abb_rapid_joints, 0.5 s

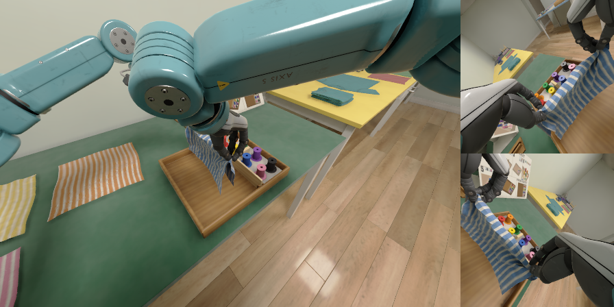R joints 141 0 -101 98 -84 102 -48, 490 2 958, 0 0 -100, 74 -67 0, 0, tips 15 44 122, 22 55 125, 4 53 123. L joints 113 33 -76 75 102 -73 -19, 642 122 961, 0 0 -100, -48 88 0, 0, tips 17 -42 124, 22 -55 124, 3 -47 117. Torso joints 142. Base. Head 0 42. Camera 230 -1 1198, 74 0 -67, 0 -100 0
T_ROB_R: MoveAbsJ [141.1,0.1,-100.9,97.7,-84.1,102.3,-47.6], vmax, fine, tool0;
T_ROB_R: g_MoveTo 0.0;
T_ROB_R: Set_thumb [15.1,44.4,121.8];
T_ROB_R: Set_index [21.8,55.1,124.9];
T_ROB_R: Set_middle [3.7,52.8,123.2];
T_ROB_L: MoveAbsJ [112.8,32.8,-76.0,74.9,102.0,-72.7,-18.7], vmax, fine, tool0;
T_ROB_L: g_MoveTo 0.0;
T_ROB_L: Set_thumb [17.0,-42.0,123.7];
T_ROB_L: Set_index [21.5,-55.0,123.9];
T_ROB_L: Set_middle [3.4,-46.6,116.6];
Set_torso [141.6];
Set_base [0.0,0.0,0.0];
Set_head [0.0,42.0];

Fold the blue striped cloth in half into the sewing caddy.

T_ROB_R: MoveAbsJ [141.2,0.0,-100.9,97.7,-84.1,102.4,-47.6], vmax, fine, tool0;
T_ROB_R: Set_thumb [17.3,57.9,115.9];
T_ROB_R: Set_index [19.6,43.1,119.9];
T_ROB_R: Set_middle [4.3,50.7,122.4];
T_ROB_L: MoveAbsJ [112.8,32.9,-75.9,75.0,102.0,-72.7,-18.8], vmax, fine, tool0;
T_ROB_L: Set_thumb [17.7,-55.0,118.6];
T_ROB_L: Set_index [20.5,-45.3,119.8];
T_ROB_L: Set_middle [4.4,-42.7,113.9];
Set_base [-0.4,-0.1,0.1];
